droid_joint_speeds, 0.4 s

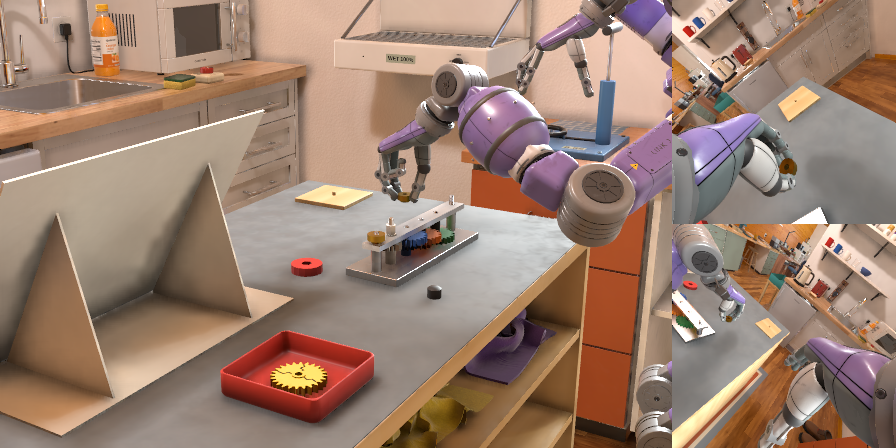R joints 156 17 -80 126 -87 99 -71, 354 38 215, 0 0 -100, 100 0 0, 96, tips 15 -12 123, 21 106 124, 4 106 125, -13 107 122. L joints 80 50 -27 105 58 -86 15, 574 265 63, 1 1 -100, -96 27 0, 19, tips 14 -29 124, 24 -64 125, 6 -62 125, -10 -41 59. Torso joints 353. Base. Camera 208 1703 489, 31 -90 -31, -95 -32 -1

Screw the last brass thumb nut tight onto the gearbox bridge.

[0.00, 0.00, 0.00, 0.00, 0.00, 0.00, 0.00, 0.00, 0.000, 0.000, 0.000, 0.000, 0.000, 0.000, 0.000, 0.000, 0.000, 0.000, 0.000, 0.000, -0.28, 0.48, 0.40, 0.52, 0.43, -0.11, 0.16, 0.96, 0.003, -0.006, -0.003, -0.001, 0.003, -0.002, 0.000, 0.005, -0.002, 0.000, -0.002, -0.004, 0.000, 0.000, 0.000, 0.000]
